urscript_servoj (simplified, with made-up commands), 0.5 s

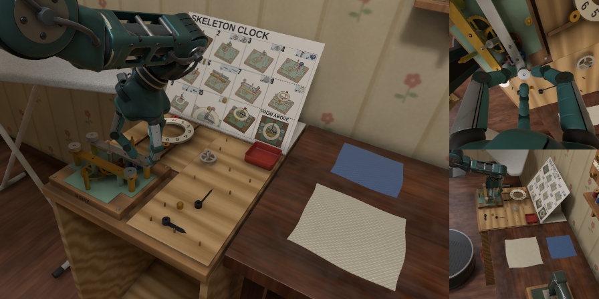R joints -14 24 55 30 -106 50, 426 143 851, -1 -1 -100, 83 -56 0, 30, tips 0 -23 152, 20 12 152, -20 12 153. Torso joints 832. Base. Camera 169 -356 1263, 56 59 -58, 76 -64 9
servoj([-0.2526, 0.4141, 0.9605, 0.5203, -1.8495, 0.8702])
rq_move(203)
set_thumb([0.000, -0.023, 0.152])
set_index([0.020, 0.012, 0.152])
set_middle([-0.020, 0.012, 0.153])
set_torso([0.832])
set_base([0.000, 0.000, 0.0000])

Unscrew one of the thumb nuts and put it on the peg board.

servoj([-0.2166, 0.1428, 1.3662, 0.6710, -1.2853, 1.8244])
set_index([0.020, 0.011, 0.153])
set_base([0.000, 0.000, 0.0001])
